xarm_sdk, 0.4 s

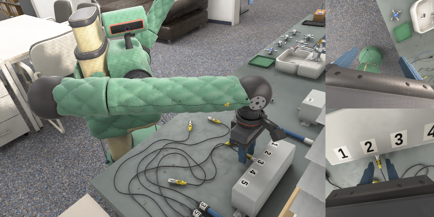R 394 -757 828, 1 0 -100, -76 -65 0, 32. L 641 -38 1075, 0 0 -100, 0 -100 0, 110. Camera 177 -1232 1367, 0 82 -58, 99 -9 -13
right.set_servo_cartesian([393.7, -756.6, 827.9, -179.7, -0.2, -49.7])
right.set_gripper_position(244)
left.set_servo_cartesian([640.6, -38.3, 1074.9, -179.9, 0.2, 0.1])
left.set_gripper_position(850)

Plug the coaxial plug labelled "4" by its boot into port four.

right.set_servo_cartesian([394.0, -756.6, 846.5, -179.7, -0.1, -48.4])
left.set_servo_cartesian([640.6, -38.4, 1075.0, -180.0, 0.1, 0.1])
